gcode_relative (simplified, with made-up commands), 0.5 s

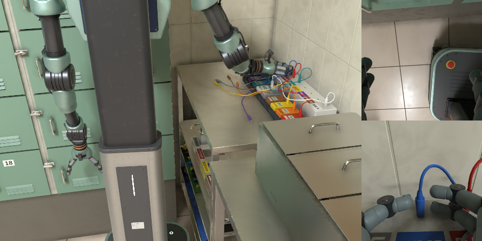R 413 -709 990, 12 -98 -13, -99 -12 1, 20, tips 0 -19 129, 12 18 131, -12 18 130. L 216 263 608, 15 3 -99, 0 -100 -3, 126, tips 0 75 145, 12 -74 147, -12 -74 147. Base. Camera -1195 -137 1641, 87 -3 -49, -5 -100 -3

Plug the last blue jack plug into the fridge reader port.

T1 G91 G1 X-0.2 Y6.1 Z2.5 A0.0 B0.0 C0.0 S24.4
T1 M100 (thumb) 0.0 -1.2 -0.5
T1 M100 (index) 0.0 -1.2 -0.2
T1 M100 (middle) 0.0 -1.3 0.4
